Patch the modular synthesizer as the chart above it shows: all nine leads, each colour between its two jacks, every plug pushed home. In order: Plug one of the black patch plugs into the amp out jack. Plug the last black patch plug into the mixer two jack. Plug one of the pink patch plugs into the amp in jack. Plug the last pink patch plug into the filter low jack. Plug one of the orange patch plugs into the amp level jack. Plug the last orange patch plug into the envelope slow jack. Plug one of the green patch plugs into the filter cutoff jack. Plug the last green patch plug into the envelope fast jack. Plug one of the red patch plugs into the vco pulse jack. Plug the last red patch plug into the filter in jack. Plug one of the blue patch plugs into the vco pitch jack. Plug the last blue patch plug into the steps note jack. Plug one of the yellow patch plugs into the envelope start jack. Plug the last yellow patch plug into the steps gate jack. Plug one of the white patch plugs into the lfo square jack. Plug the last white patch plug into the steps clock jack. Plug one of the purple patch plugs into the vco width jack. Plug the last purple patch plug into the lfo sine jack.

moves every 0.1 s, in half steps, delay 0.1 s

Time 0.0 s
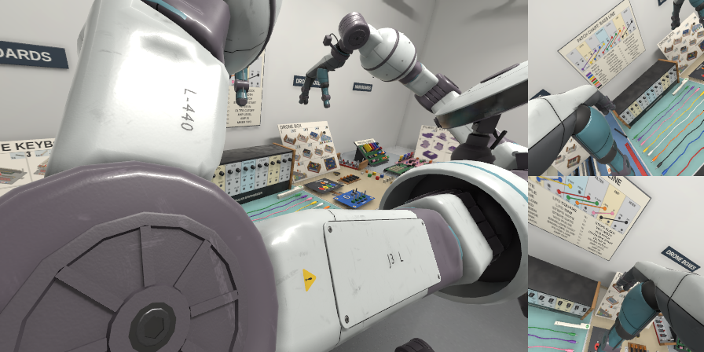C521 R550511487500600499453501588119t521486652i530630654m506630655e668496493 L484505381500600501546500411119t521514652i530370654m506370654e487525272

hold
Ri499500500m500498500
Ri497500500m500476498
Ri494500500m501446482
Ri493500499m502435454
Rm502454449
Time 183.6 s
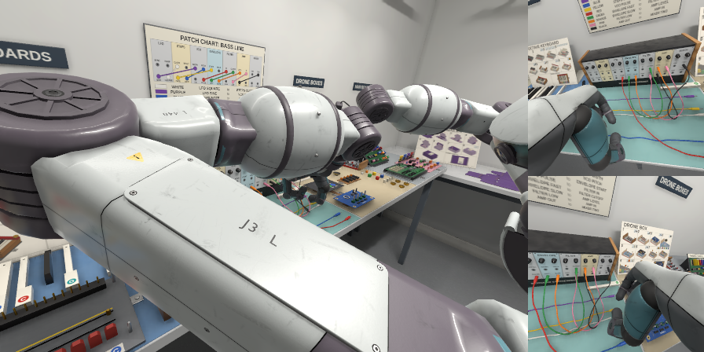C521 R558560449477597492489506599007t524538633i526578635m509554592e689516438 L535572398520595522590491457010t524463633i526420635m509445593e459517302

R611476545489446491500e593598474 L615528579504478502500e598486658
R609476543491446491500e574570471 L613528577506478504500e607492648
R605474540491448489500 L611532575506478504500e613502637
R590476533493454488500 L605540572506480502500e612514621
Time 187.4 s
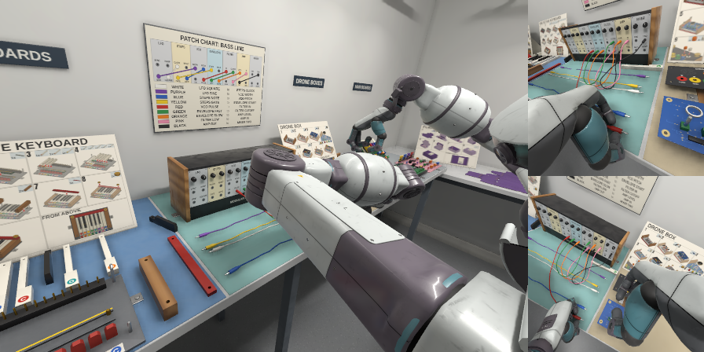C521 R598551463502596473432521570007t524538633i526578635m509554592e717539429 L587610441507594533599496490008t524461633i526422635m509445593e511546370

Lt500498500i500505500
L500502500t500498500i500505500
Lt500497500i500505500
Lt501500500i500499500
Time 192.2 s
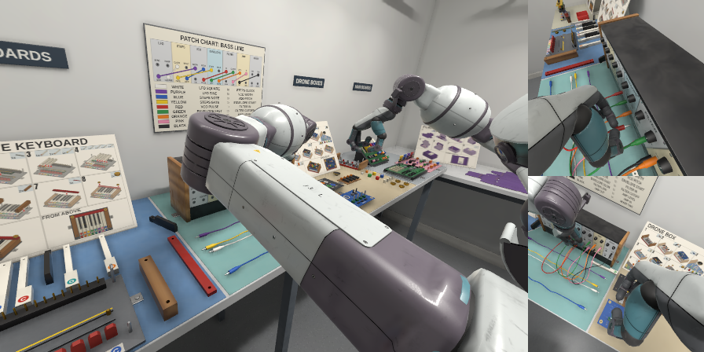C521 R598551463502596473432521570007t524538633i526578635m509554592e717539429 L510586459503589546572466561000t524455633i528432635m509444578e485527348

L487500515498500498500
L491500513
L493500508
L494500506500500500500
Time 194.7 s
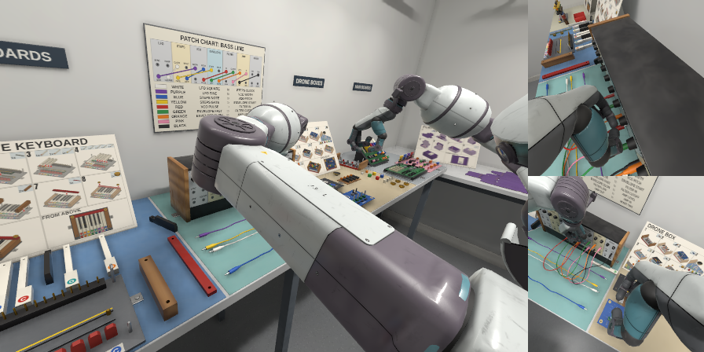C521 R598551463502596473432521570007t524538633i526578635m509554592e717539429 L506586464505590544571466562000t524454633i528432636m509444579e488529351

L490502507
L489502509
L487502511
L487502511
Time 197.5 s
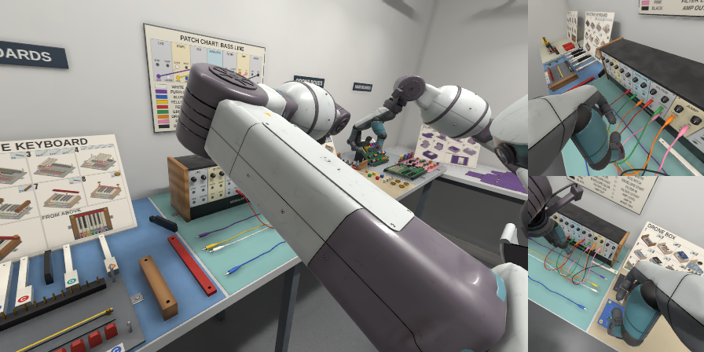C521 R598551463502596473432521570007t524538633i526578635m509554592e717539429 L528573444505593536591481537008t524462633i526421636m509445592e487510342

L552514495500554506500e481520491
L552516495502554506500e479522489
L550516497504554506500e483510487
L550516495504554506500
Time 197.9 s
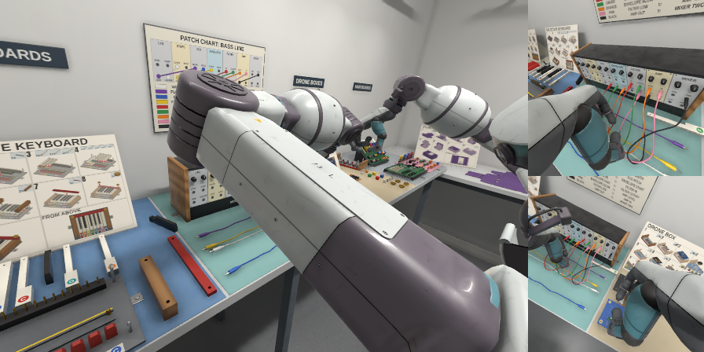C521 R598551463502596473432521570007t524538633i526578635m509554592e717539429 L539576443514594531599486499008t524462633i526421636m509445593e484513341

L552514495504554506500
L552516495504556506500
L554520497506554504500e481518487
L560536494506550502500e490520497
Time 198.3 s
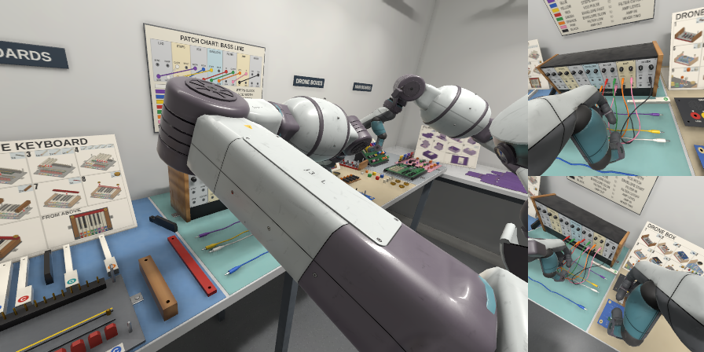C521 R598551463502596473432521570007t524538633i526578635m509554592e717539429 L550580442520594526591492460008t524462633i526421636m509445593e481515338

L568554494506542502500
L568570494504530502500
L564576494502516500500e514540533
L552568495e518532533
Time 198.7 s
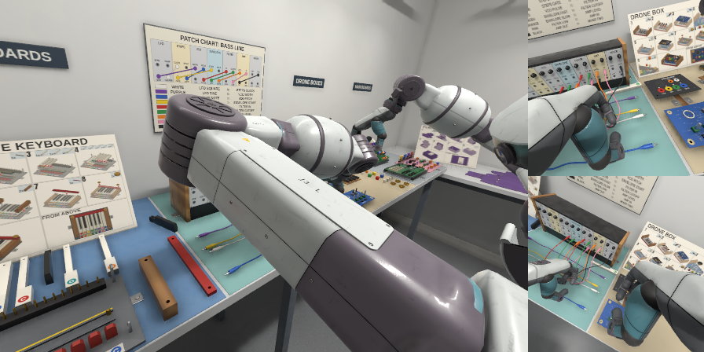C521 R598551463502596473432521570007t524538633i526578635m509554592e717539429 L565592440525594522575496434008t524462633i526421636m509445593e480521340

L538554496500502498500
L522530497
hold
L500500500
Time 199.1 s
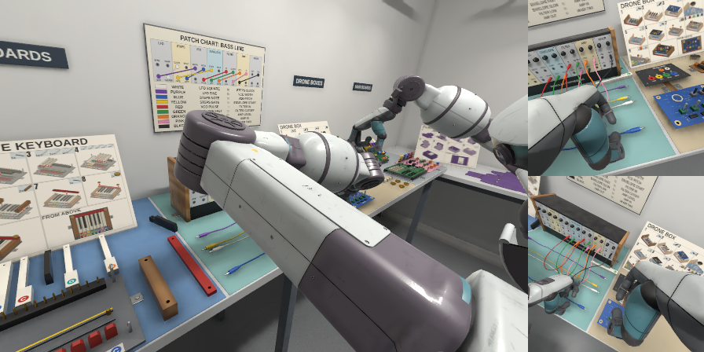C521 R598551463502596473432521570007t524538633i526578635m509554592e716539429 L571601440526594522574495432008t524462633i526421636m509445593e483527346

hold
L502502502
L511508513502500502500
L522514525
L528522534e534510534
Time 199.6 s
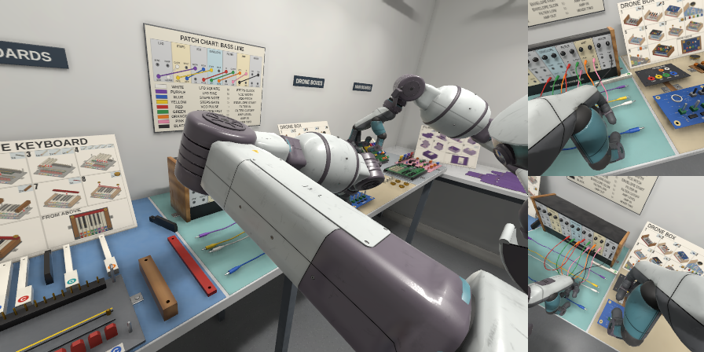C521 R598551463502596473432521570007t524538633i526578635m509554592e716539429 L572602441526594522574495432008t524462633i526421636m509445593e484527347

L528526536
L522526525
L511526511
L502524504
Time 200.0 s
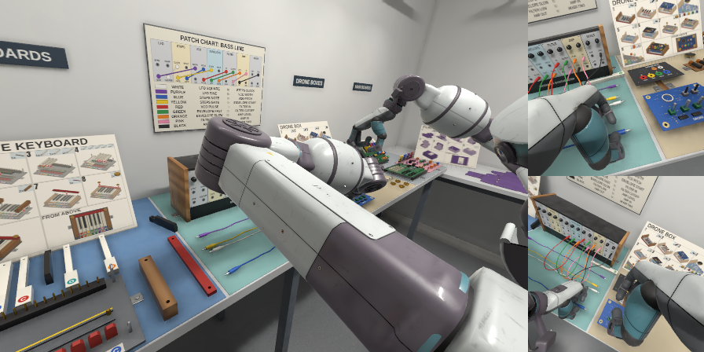C521 R598551463502596473432521570007t524538633i526578635m509554592e717539429 L577606447526594522573496432008t524462633i526421636m509445593e490530353

L500522500
L500514498
hold
L500504498500500502500
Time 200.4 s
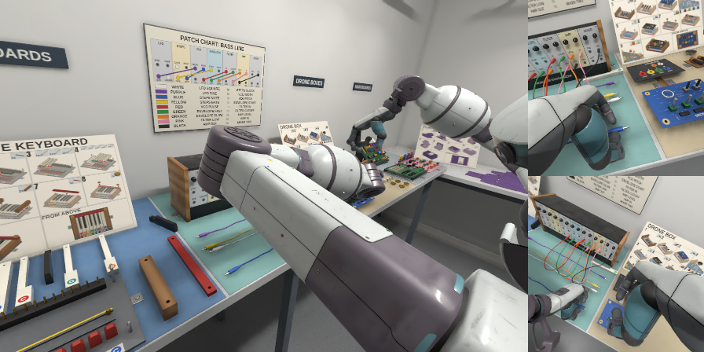C521 R598551463502596473432521570007t524538633i526578635m509554592e717539429 L578610448526594523574496432008t524462633i527422635m509445593e491533354

Li499500500
hold
Lt500499500i500501500
L500502500t500496500i500504500
hold
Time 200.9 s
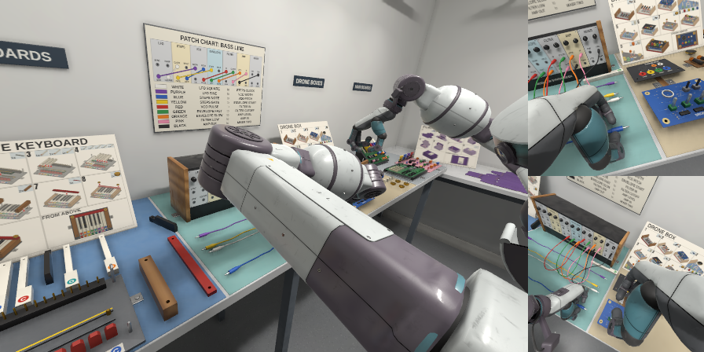C521 R598551463502596473432521570007t524538633i526578635m509554592e717539429 L578610447525594523574497432008t524462633i526422635m509445593e491533355

Lt500496500i501504500
Li501504500
L502504500t500498501i501504501
Lt500497501i500504501
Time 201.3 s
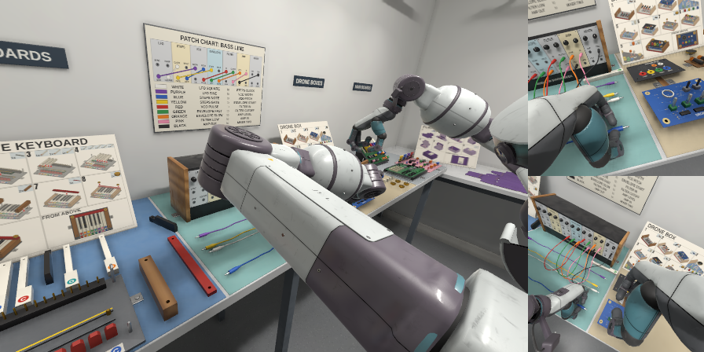C521 R598551463502596473432521570007t524538633i526578635m509554592e717539429 L578611447525594523574497432001t524457633i527427635m509445593e491533355

L500502500i500504500
Lt500496500i500505500
Lt500500499i500501499
Lt500498498i500502498m500500498
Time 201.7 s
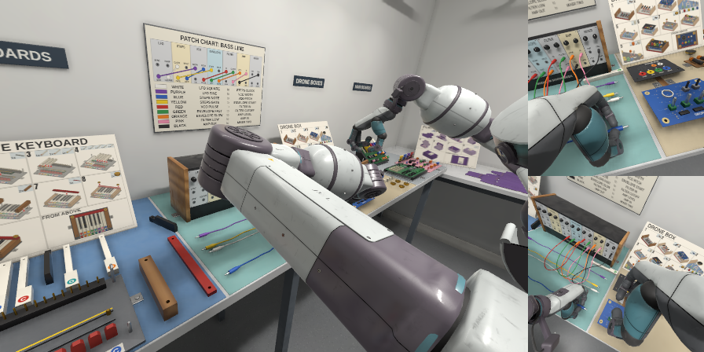C521 R598551463502596473432521570007t524538633i526578635m509554592e717539429 L578610447525594523574497432000t524455634i527431636m509445593e491533355

Lm500501496
Lt500496499i500504499
Lm500500496
hold
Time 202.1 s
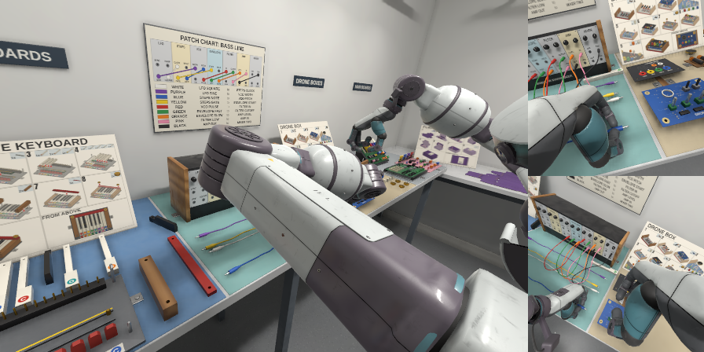C521 R598551463502596473432521570007t524538633i526578635m509554592e717539429 L578611447525594523574497432000t524455633i527431635m509446590e491533355

L500500502
L500488502
L498472500
L496452498500498500500i501503498
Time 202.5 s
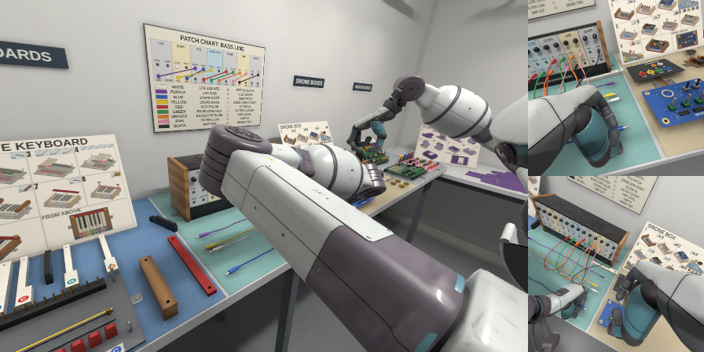C521 R598551463502596473432521570007t524538633i526578635m509554592e717539429 L578610447525594523574497432000t524455633i527432636m509446587e491533355

Re500500500 L488436493500492498500t501495498i501504498m500500497e495460486
L465422480498478498500i501505497m500500496e486450475
L438412466498462498500m500500496e484442467
L419408455498452498500t501494498i501506497m500500496e477440457
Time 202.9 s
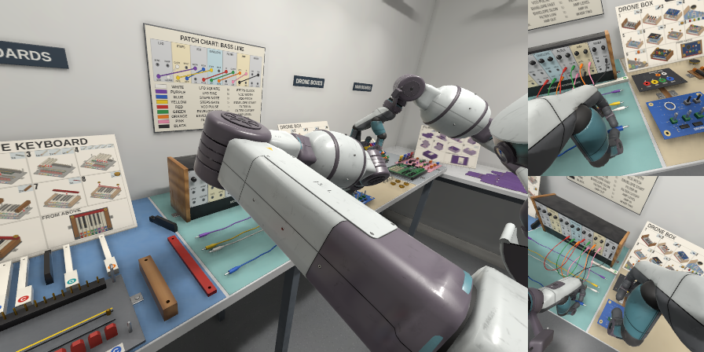C521 R598551463502596473432521570007t524538633i526578635m509554592e717539429 L575597446524594524578496438000t524455633i528432636m509445584e489526351

L413410451496446496500t500493497e477444455
L407418454496444496500t501493497i502507496m500499497e479452457
L403430460496444496500t501492497e479462459
L396452466496444498500t501492496i501508495m500499500e480472463
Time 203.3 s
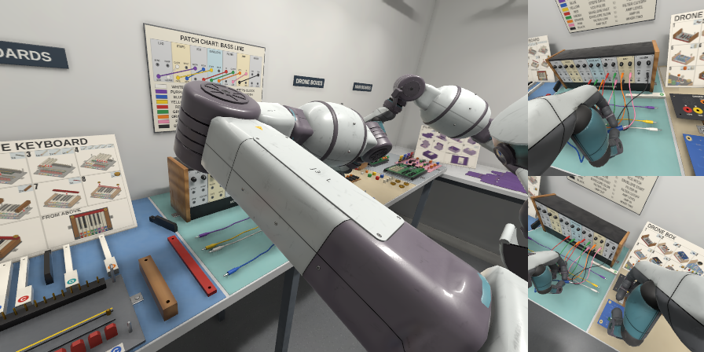C521 R598551463502596473432521570007t524538633i526578635m509554592e716539429 L560581437518594530593493465000t524454633i527432636m509445581e484515342

L390474473496442498500t501492496i501509495e478486467
L383504483498442496500t501491496m500500501e474504472
L377526489498444496500t501490495i502510494
L371540494498444498500
